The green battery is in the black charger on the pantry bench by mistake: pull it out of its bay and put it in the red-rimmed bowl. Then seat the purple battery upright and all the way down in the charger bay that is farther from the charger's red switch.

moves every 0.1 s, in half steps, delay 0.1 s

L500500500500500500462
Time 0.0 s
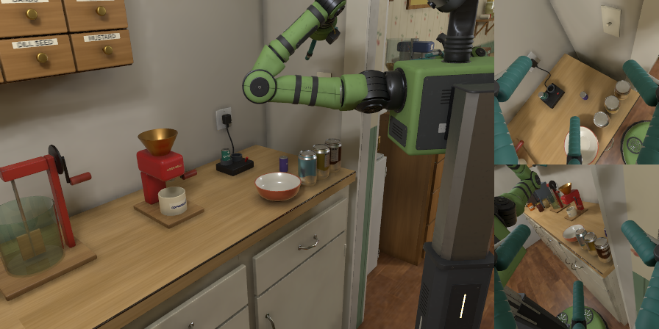C522 R652557606402507481480480596102e722600567 L551528571495550587598488513102e506550514

L499504511496496501500
L497510528489490505500
L495522549482480509500
L491530565477474513500
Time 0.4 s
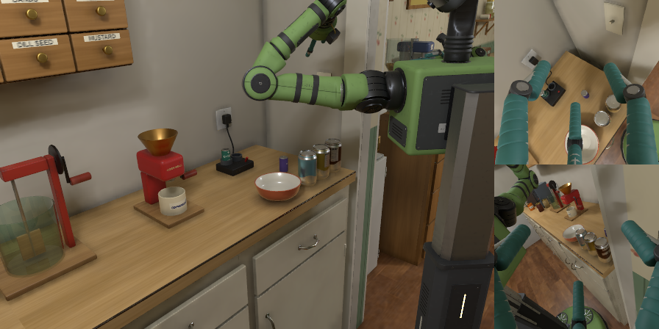C522 R652557606402507481480480596102e722600567 L550529574491553584598490517064e506547512

L485542573473468516500
L479552579472468518500
L463570577472468520500
L450586572476472519500
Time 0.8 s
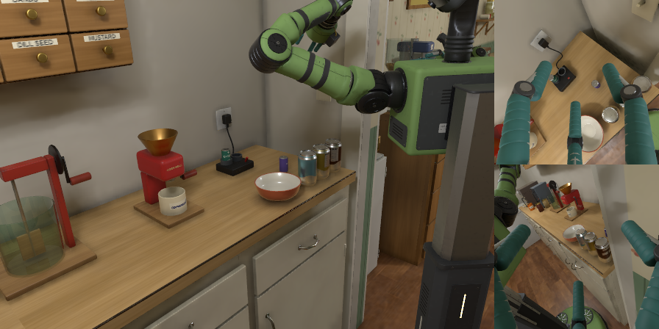C522 R652557605402507481480480596102e722600567 L547538588468565569592506538064e515521504

L433600558482476518500
L423606543488482516500
L414608528492488515500
L412608519493492512500
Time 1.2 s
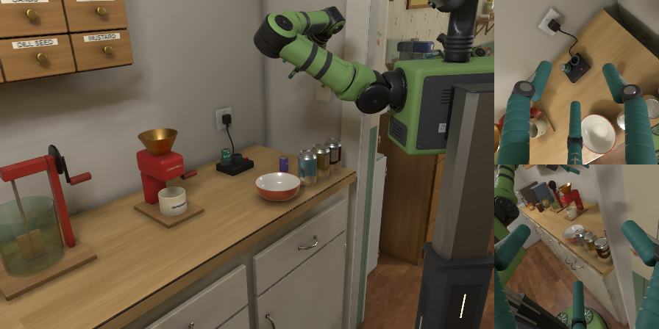C522 R652558606402507481480480596102e722600567 L536553596454567558586518547064e517518510

L413608514494496510500
L413608514494498508500
L413608514493498506500
L411608515491500507500
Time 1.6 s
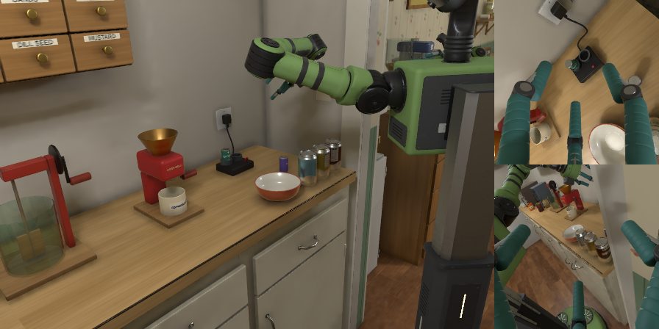C522 R652557606402507481480480596102e722600567 L519574599449567554584525549064e509533511

L411606515491500505500
L409604517490502503500
L409604517488502501500
L407606518487504499500
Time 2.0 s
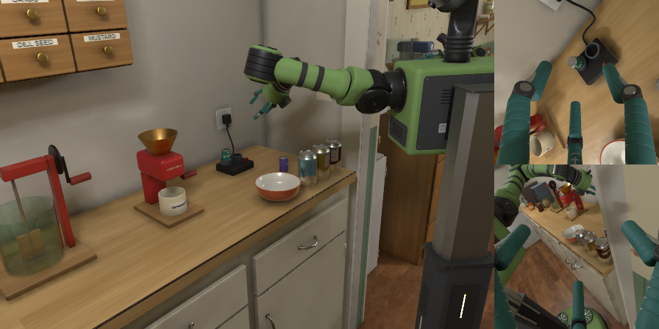C522 R652557605402507481480480596102e722600567 L503592602447569550583530547064e508536511

L407606518487504499500
L405604516487506497500
L415594514487506499500
L428578510489508499500
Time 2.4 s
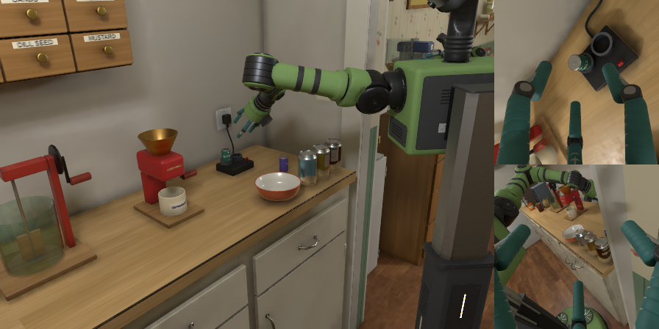C522 R652557606402507481480480596102e722600567 L487610605449573546585533542064e507542515

L452554507
hold
hold
L500500500500500500500
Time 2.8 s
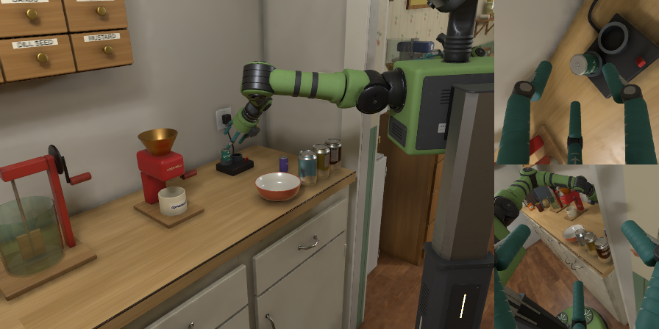C522 R652557606402507481480480596102e722600567 L481617606451575545586533539064e506546516

hold
hold
L499502502
L493510506
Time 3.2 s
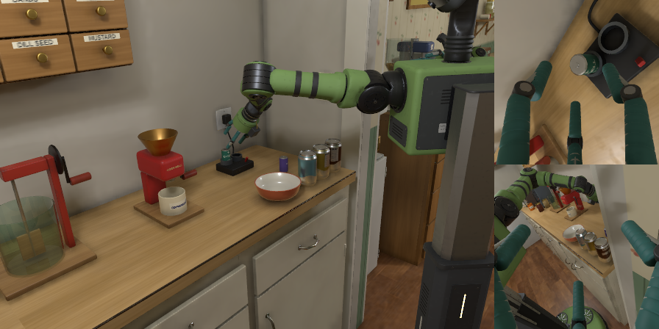C522 R652557606402507481480480596102e722600567 L481617606451575545586533539064e506546516

L487518512
L476532519
L468542526
L464550529
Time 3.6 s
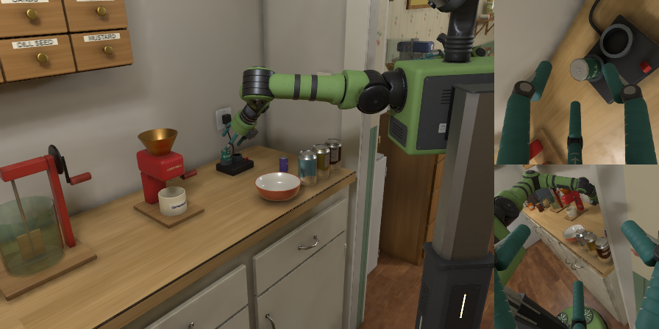C522 R652557605402507481480480596102e722600567 L478620608451575545586533539064e506550518

L464550529
L472540525
L480530518
L488516510
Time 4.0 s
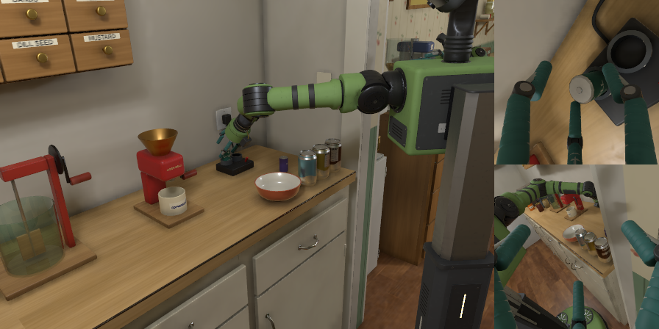C522 R652557606402507481480480596102e722600567 L472629613451575545586533539064e506563522

hold
L498500501
L502500499499500498461
hold
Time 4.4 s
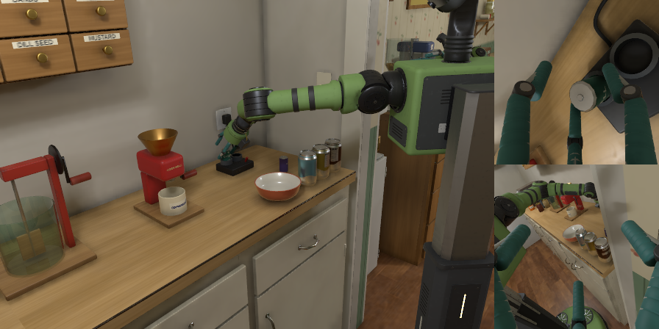C522 R652557605402507481480480596102e722600567 L471630614451575545586533539064e506564523

hold
hold
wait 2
L500484500
L500464500
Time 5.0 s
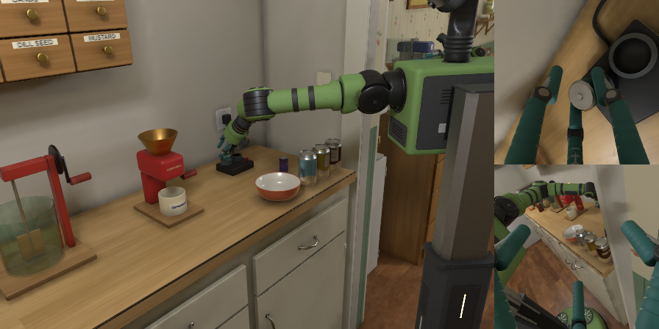C522 R652557606402507481480480596102e722600567 L471630614452575544586533539038e506564523

L501438498
L509426489500504500500
L529434463501514502500
L550454436501526502500
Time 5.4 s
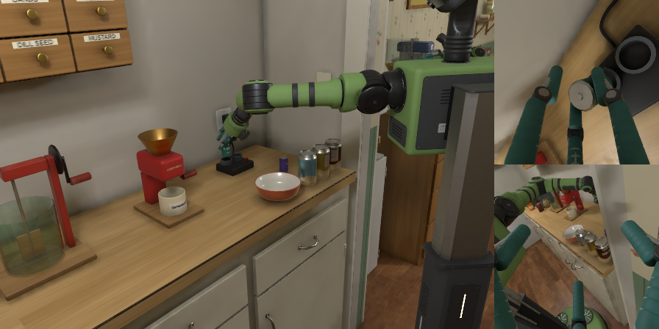C522 R652557606402507481480480596102e722600567 L472620613452575545587533538038e505559521

L568480410500534500500e522360438
L578494399499538498500e530380431
L581500396499540498500e533410424
L582502394498540499500e535430417
